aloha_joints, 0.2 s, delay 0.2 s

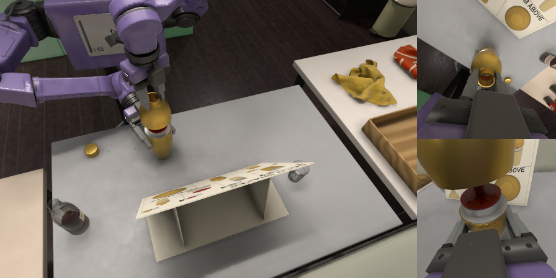R joints 94 18 70 123 -149 -85 128, 476 98 92, 84 46 -31, 48 -88 0, 76. L joints 150 19 48 90 -4 -101 108, 476 97 260, 0 0 -100, 53 -85 0, 35. Torso joints 655. Base. Camera 934 114 738, -54 16 -83, 22 97 4
[2.618, 0.338, 0.842, 1.567, -0.065, -1.755, 1.888, 0.37, 1.645, 0.322, 1.224, 2.141, -2.593, -1.487, 2.231, 0.81, 0.655, 0.000, 0.000, 0.000]

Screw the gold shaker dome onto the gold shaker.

[2.607, 0.345, 0.834, 1.603, -0.101, -1.705, 1.877, 0.00, 1.645, 0.321, 1.224, 2.141, -2.593, -1.486, 2.230, 0.70, 0.655, 0.000, 0.000, 0.000]
